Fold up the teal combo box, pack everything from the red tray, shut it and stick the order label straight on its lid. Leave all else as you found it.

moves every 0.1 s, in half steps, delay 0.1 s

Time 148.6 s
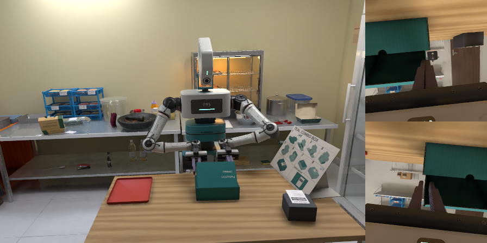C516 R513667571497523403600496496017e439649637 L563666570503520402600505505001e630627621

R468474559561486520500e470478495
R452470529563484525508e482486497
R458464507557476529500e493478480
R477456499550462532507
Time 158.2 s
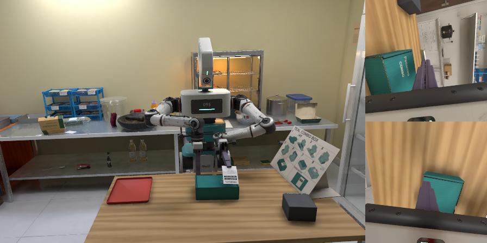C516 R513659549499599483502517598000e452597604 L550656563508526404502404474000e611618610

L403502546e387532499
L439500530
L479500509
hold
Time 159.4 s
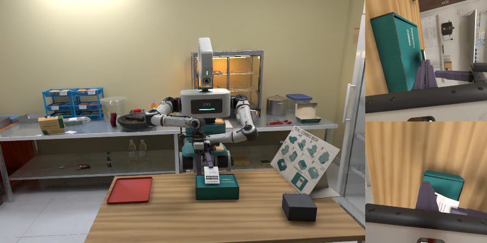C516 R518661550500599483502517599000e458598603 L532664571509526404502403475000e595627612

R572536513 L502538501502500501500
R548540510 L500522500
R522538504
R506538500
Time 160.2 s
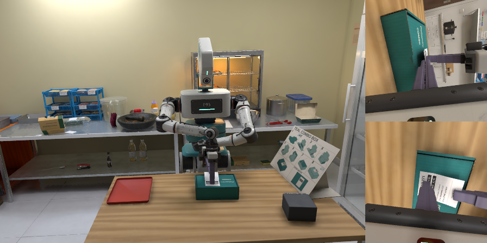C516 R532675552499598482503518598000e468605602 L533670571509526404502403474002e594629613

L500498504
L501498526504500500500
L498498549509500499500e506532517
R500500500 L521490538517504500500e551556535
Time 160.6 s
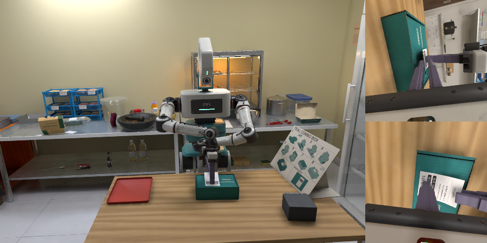C516 R532675552499598482503518598000e468605602 L533669575509528405502404472012e595632615

R500488500e496486499 L560476506523508501500e605520522
R501482520 L588464483527512502500
R501490552 L592460478529514503500
R501506558 L586464482529510503506
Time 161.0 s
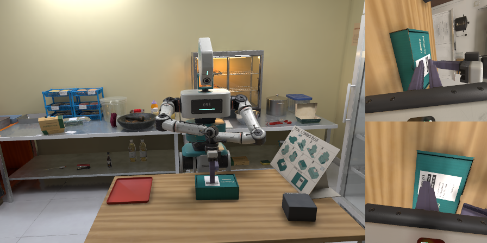C516 R532672556499598482503518598000e465603602 L546663576502546411501411454012e622629618

R499518534 L580466482528502505500
R500520511 L574468482529494509516e582444526
R499512502 L569472484530488512500
R500500500 L568474486532486512512
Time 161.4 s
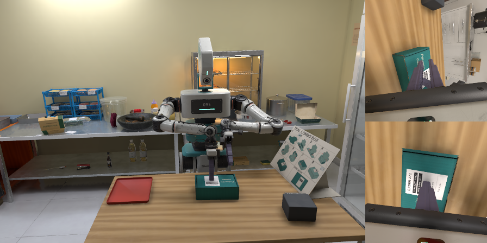C516 R532675562499598482503518598000e463605602 L563656573499564423505424436028e641617624

R500486500 L569474484532484511500
R501480520 L566474485532484511511
R501488552 L565474487530484512500
R501508558 L567472488530484512510
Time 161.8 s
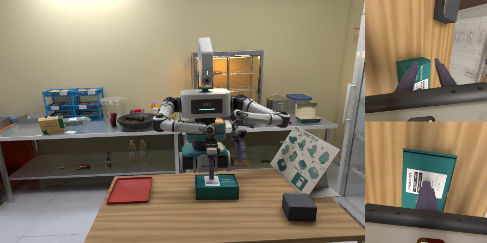C516 R532672565499598482503518598000e461604603 L578650569500581441519442421050e650609630

R502522533 L565472487532484512500
R501524509 L549480489524488509500
L524492494511494504500
R500490500
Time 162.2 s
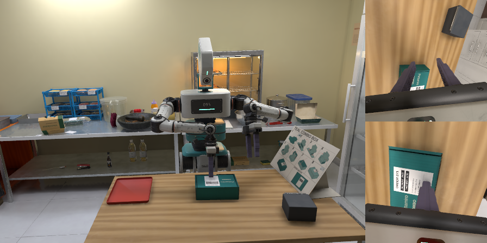C516 R532675572499598482503518598000e461606603 L590645567498591458531461414060e653605632

R500460500e494474498
R502450505500516496515e494474498
R507468516495542490500e491490501
R511490521493560484530
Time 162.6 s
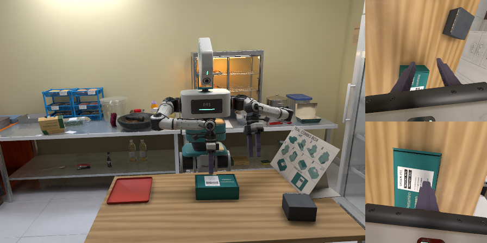C516 R533668573500598482513518598000e460602603 L590645567498591458532461414060e653605632

R511496521493566484500
R511496521493568484522
R512496524493566484500
R512496524493566484515
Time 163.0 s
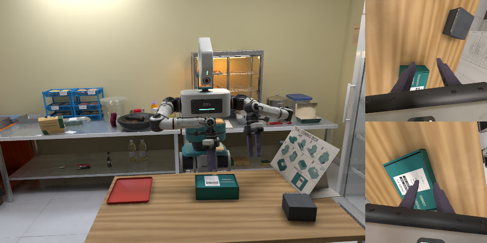C516 R535667578501597476560519578046e460605603 L590645567498591458532461414060e653605632

R511496521494568483500
R510498523494568483513e511514500
R508502524494566483500e517514500
R506508524492566482510
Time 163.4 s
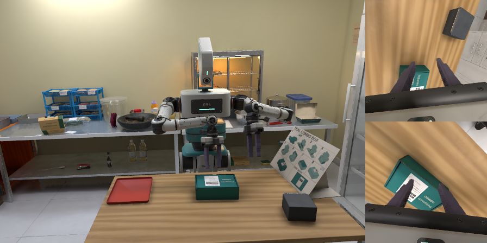C516 R538666583500596470592512538074e463609603 L590645567498591458532461414060e653605632

R503516525493566480500
R503516520494550483500
R501508509497522490500
R499502502
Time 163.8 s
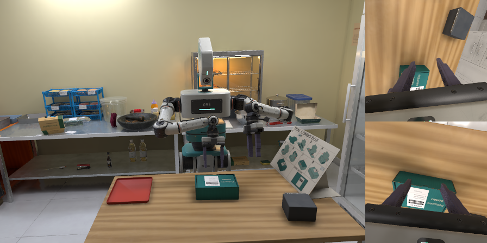C516 R538669588499594466600500498084e464615604 L590645567498591458532461414060e653605632

hold
hold
R500534496 L539480511500486522500
R499568491 L579458522500472543500
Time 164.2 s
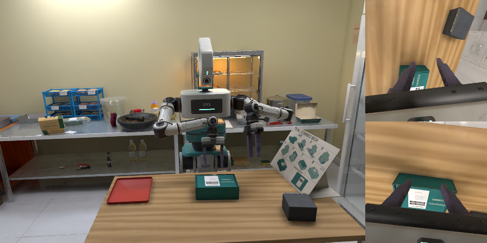C516 R538670587500594466600499497084e464616605 L591644567497591458533461414060e656605636

R501580492 L596450529501466552500
R501574487500498500500e496526509 L592450528502466555500
R498546467e499508504 L591450525502466555500
R497514447e501494498 L593450526501464552500
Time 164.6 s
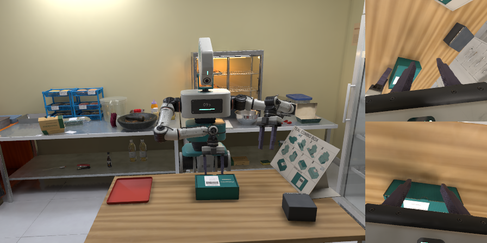C516 R538686584499594467600500498084e463621607 L611634573473585455566482427060e670599666

R499500437 L595450526501464552500
R500498435 L593450526500464554500
R499498437 L593448526500464554500e493456596
R499500437 L594450528502466555500e488472579
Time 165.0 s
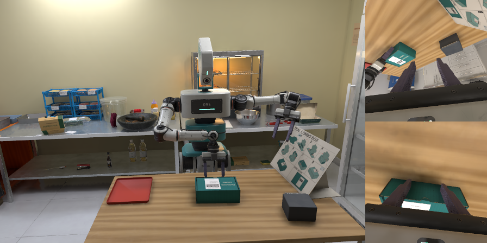C516 R538686571500594467600500498084e464620606 L632623579455570445584513448060e671587691

R499500437 L595454531502466556500e486482568
R500500435 L596464533501464552503
R500500435 L598478541499462534500
R500494446 L598490547499460514507e476500572
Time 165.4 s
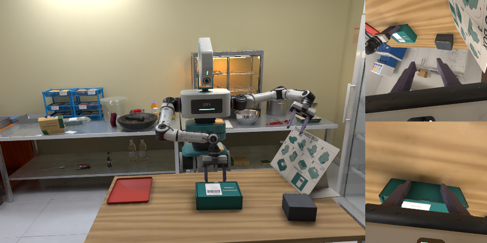C516 R538687557500594467600500498084e468618605 L654614586448551432584547472060e668584706

R499468491 L595504552500460504500e471510574
R499440534e481474493 L594514556499462502503e469512567
R499418547e480462492 L595518559500462500500e469508563
R491410539499500502497 L590516555501464498500e470512555
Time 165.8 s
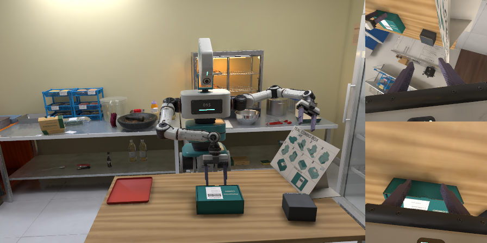C516 R537678557500594466600499498084e466612604 L675615598469548418586551497070e661586721

R458422537 L555514535503478499500e485516528
R423438537 L517506511502492501500e494506510
R398452535502502501495 Le500500500
R387460535502502501493
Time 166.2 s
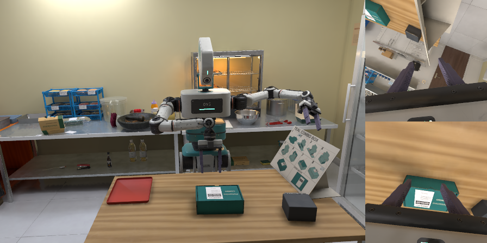C516 R526662565500594465600500499079e451606606 L685617604480549415586551509070e659588725

R385464535
R385466535502500501497
R385464535
R385464536502500501497
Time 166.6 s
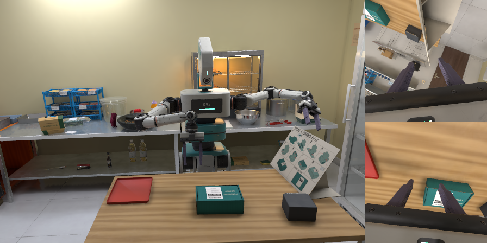C516 R502653572500594465600499498072e428603617 L685617604480549415586550509070e659588725

R385464536
R384464534501500503497
R384464534
R385464535502502501497
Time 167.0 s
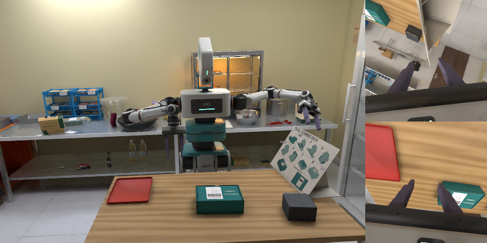C516 R477645579500594465600499499066e409599637 L685617604480549415586550509070e659588725

R385464535
R385464535501500503497
R387464535
R395466532
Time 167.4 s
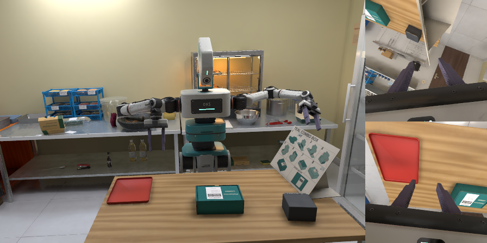C516 R452637587500594465600500499060e398594662 L685617604480549415586550509070e659588725

R437480518
R478494506
R498500499
hold
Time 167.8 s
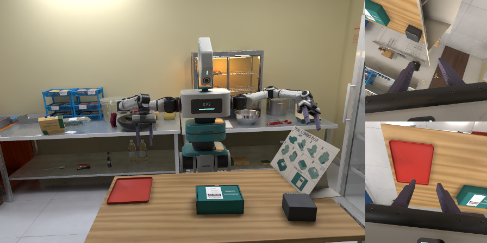C516 R441633590500594466600500499060e397592670 L685617604480549415586550509070e659588725

L499504497500500500490
L488528482
L475556466500500500480
L469568460
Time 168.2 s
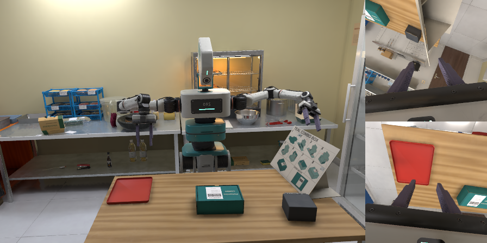C516 R441633591499594466600500498060e397592670 L683621601480549415586550509062e660589724

L470564462500498500460
L483538478500498500460
L496512494501500498471
hold
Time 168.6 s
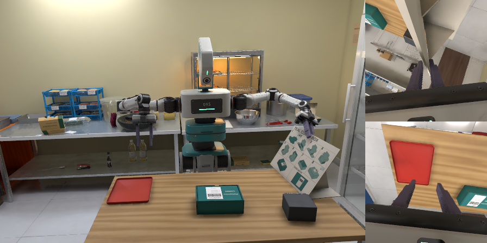C516 R441633590499594466600500498060e397592670 L678632595481549415586550510003e662590721

L499498502500500500500
hold
L500492500
L500466500
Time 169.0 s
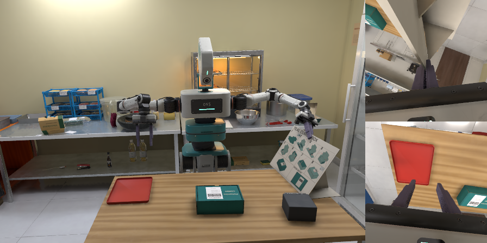C516 R441633590499594466600500498060e397592670 L678632595481550415586550510003e662590721

L500438500
L498424499
L496420499
L488424497
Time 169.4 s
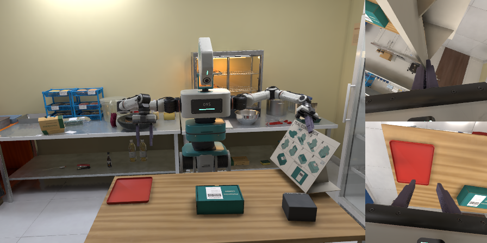C516 R441633590499594466600500498060e397592670 L678619595481551416586550510003e661586721

L472432495496504500500
L442446490496518500500
L413464485497532501500e513506477
L399482484499536502500e515506472
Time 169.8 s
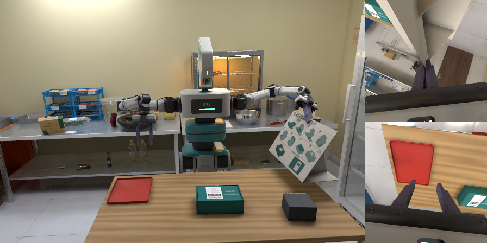C516 R441633590499594466600500498060e397593670 L668606594473550418587549502003e663585718

L394494484499534502500
L394498484497534501500
L394498484497534501500
L394498484499534502500
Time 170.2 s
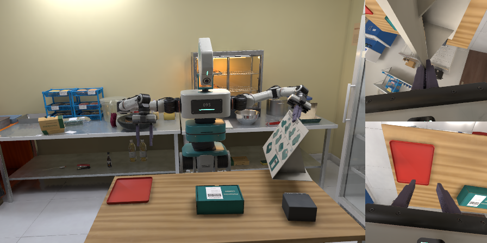C516 R441633590499594466600500498060e397593670 L645605590453550427584549479003e667587710

L396498485499534502500
L395498483499532502500
L395498483499532502500
L394498484499534502500
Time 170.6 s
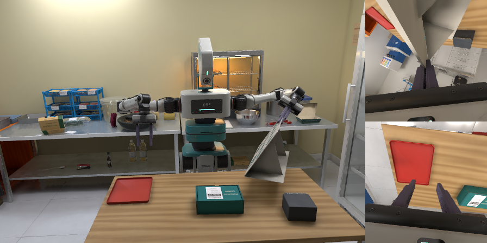C516 R441633590499594466600500498060e397593670 L622605586436550442576550458003e671589696

L396498485499534502500
L396498485499532502500
L396498485501532503500
L397498483501532503500
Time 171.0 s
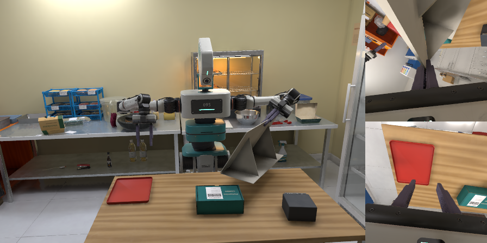C516 R441633590499594466600500498060e397593670 L599605583423550460563549440003e672594675

L395498483499534502500
L394498484499534504500e473512395
L394498484499532504500e463506397
L396498485499530502500e452510397
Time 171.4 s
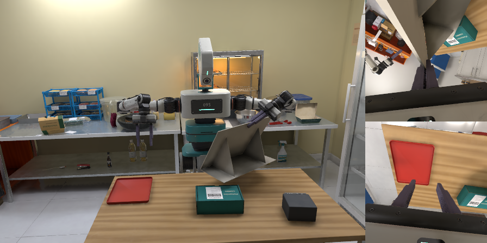C516 R441634590499594466600500498060e397593670 L576605579415550482545550426003e665597651

L397498483500532500500e438514394
L395498483501532503500e427506396
L394500484501532503500e418502403
L394498484499532502500e408496410
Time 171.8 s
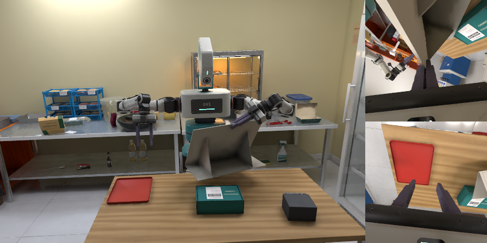C516 R441634590499594466600500498060e397593670 L553605576413550505524550417003e649599627

L396502485499530502500
L404518486499528502500
L419538488499526502500
L450558491501514503500
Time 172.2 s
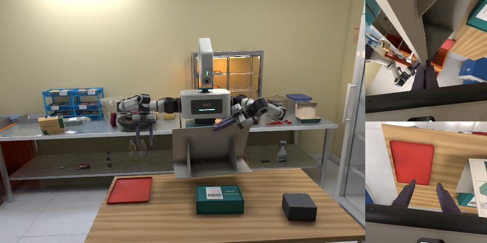C516 R441633590499594466600500498060e397593670 L531608573417550525503550413003e627599612

L478574496
L496582499e504538506
L500578500e504530506
L499560502501502498500
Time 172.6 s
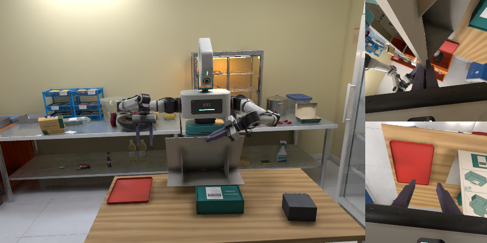C516 R441633590499594466600500498060e397593670 L526624571417549528500550413003e626607612

L501540503501502498537
L502518501
hold
L500498500
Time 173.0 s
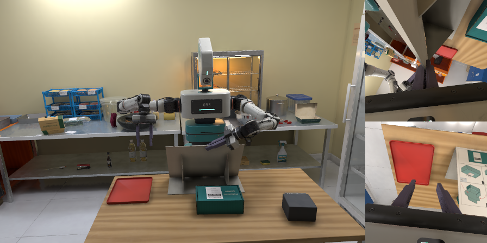C516 R441633590499594466600500498060e397593670 L526632572418550529499549413003e625610613

hold
hold
hold
hold
L503494497
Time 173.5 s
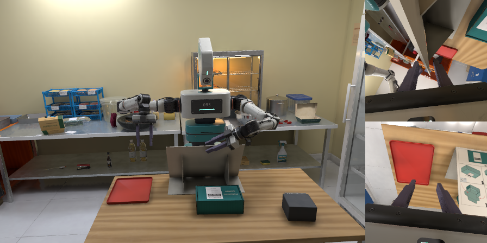C516 R441633590499594466600500498060e397593670 L526632572418549529500550413040e625610612

L522464483
L542434469500500500505
L561424470
L572432481500500500517
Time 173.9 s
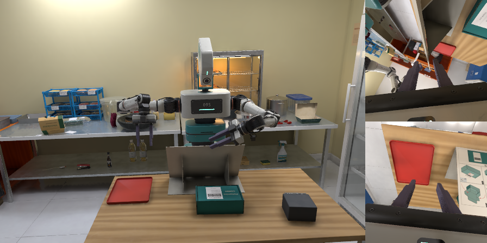C516 R441633590499594466600500498060e397593670 L535620567418549529500550413040e625603611

L585446497e540468518
L594460513500500500529
L599468522
L598470523500500500540
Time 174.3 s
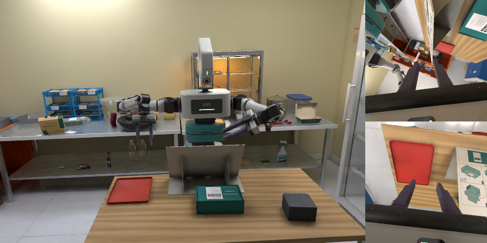C516 R441633590499594466600500498060e397593670 L555610568418549528500550413055e636599617

L598470523
L591472521e537486525
L558484512e522484515
L517496505
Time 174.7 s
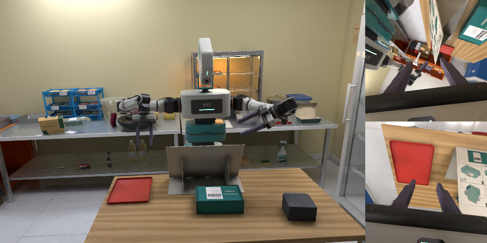C516 R441633591499594466600500498060e397593670 L573605572418549528500550413080e644596623

hold
hold
L500500500
hold
